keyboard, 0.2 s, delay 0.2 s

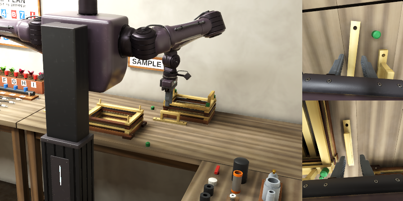R 108 628 1769, 0 100 0, -32 0 -95, 34. L -446 693 1821, 0 100 0, 51 0 86, 41. Base. Camera 1535, 1 33 94, 100 -4 0

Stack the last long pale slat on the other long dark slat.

R> d3 f2 w1
